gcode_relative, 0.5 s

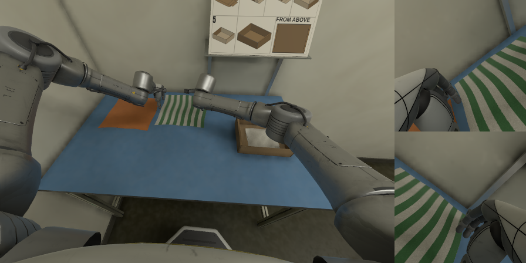R 796 37 866, 3 0 -100, 100 1 3, 55, tips 13 15 134, 25 87 135, 6 87 135, -11 87 131. L 795 275 867, 3 0 -100, -100 -1 -3, 37, tips 13 -14 134, 16 -88 136, 7 -47 81, -11 -43 71. Base. Head 5 50. Camera 134 8 1413, 64 5 -77, 9 -100 0

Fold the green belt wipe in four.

T1 G91 G1 X1.8 Y0.5 Z-12.0 A0.0 B0.0 C0.0 S55.4
T2 G91 G1 X1.9 Y-1.2 Z-12.6 A0.0 B0.0 C0.0 S37.4
